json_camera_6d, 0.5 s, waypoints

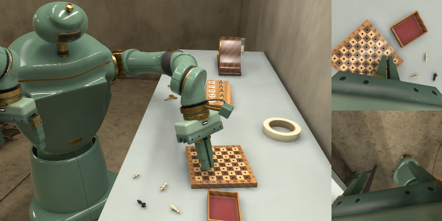R -370 82 719, 0 89 46, -97 -10 20, 110. L 102 131 697, 23 96 17, -79 29 -54, 5. Camera 1283, -1 -89 -46
{"right": {"position": [-0.370, 0.082, 0.719], "rotation": [-0.224, 0.447, -0.866, -0.974, -0.100, 0.201], "gripper": 0.110}, "left": {"position": [0.102, 0.131, 0.697], "rotation": [0.565, 0.010, -0.825, -0.791, 0.290, -0.538], "gripper": 0.005}}

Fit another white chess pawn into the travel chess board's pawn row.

{"right": {"position": [-0.370, 0.082, 0.719], "rotation": [-0.224, 0.447, -0.866, -0.974, -0.100, 0.201], "gripper": 0.110}, "left": {"position": [0.101, 0.133, 0.696], "rotation": [0.555, 0.016, -0.832, -0.800, 0.284, -0.528], "gripper": 0.000}}
